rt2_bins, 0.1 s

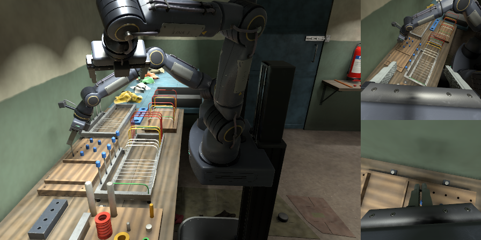R 692 65 954, 48 14 -87, 28 -96 0, 4. L 364 350 1308, 28 -71 -64, -93 -37 0, 110. Base. Camera 180 951 1445, 4 -92 -39, -100 -4 0

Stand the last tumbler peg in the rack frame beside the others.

0 129 124 141 128 128 127 255 128 128 128 128 128 128 0 128 128 128
